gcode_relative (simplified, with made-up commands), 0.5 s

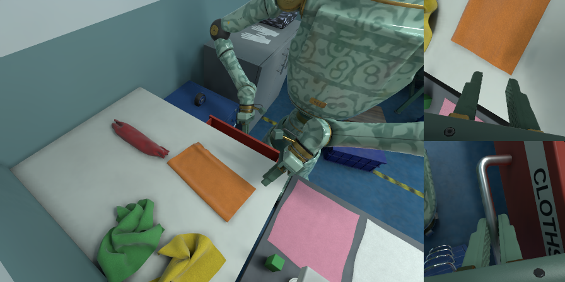R 272 -199 685, 40 38 -83, 89 4 44, 12. L 518 -6 855, 57 -27 -78, -82 -16 -55, 30. Base. Camera 854 4 1405, -50 -34 -79, -61 79 4

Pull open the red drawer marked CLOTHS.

T1 G91 G1 X-28.0 Y-1.6 Z0.5 A-0.3 B5.8 C0.1 S7.8
